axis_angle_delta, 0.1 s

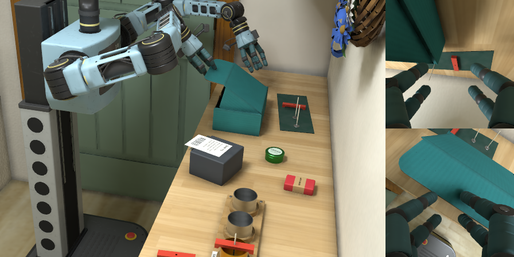R 404 160 167, 57 21 -79, 53 -83 16, 30, tips 19 -24 131, 19 22 131, -19 20 131, -19 -20 130. L 565 329 136, 54 -27 -79, 19 96 -21, 56, tips 19 36 131, 19 -37 131, -19 -36 131, -19 36 131. Base. Camera 673 -1438 785, -17 87 -47, 98 21 5

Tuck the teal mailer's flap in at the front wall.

right position: -0.6 0.0 -0.9; rotation: 0.10 0.99 -0.02 3.4; gripper: 3.2; index: 0.0 0.2 0.0; middle: 0.0 0.3 0.0; ring: 0.0 -0.3 0.0
left position: 6.8 -4.6 -0.3; rotation: 0.50 0.82 0.29 15.6; gripper: 5.6; thumb: 0.0 0.0 0.0; index: 0.0 0.0 0.0; middle: 0.0 0.0 0.0; ring: 0.0 0.0 0.0
base: 0.0 0.0 0.0
